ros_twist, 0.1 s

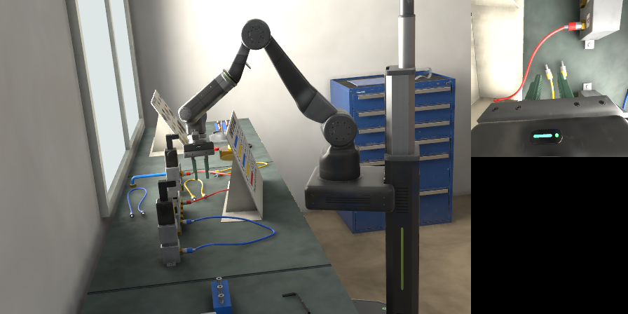R 544 126 87, -12 26 -96, 92 40 0, 30. Base. Camera -164 1883 678, 30 -92 -27, -95 -29 -8

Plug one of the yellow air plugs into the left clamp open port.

twist: {linear: {x: 0.006, y: -0.022, z: -0.019}, angular: {x: 0.03, y: -0.01, z: 0.05}}
gripper: {position: 0.030}
cmd_vel: {linear: {x: 0.000, y: 0.000}, angular: {z: 0.00}}
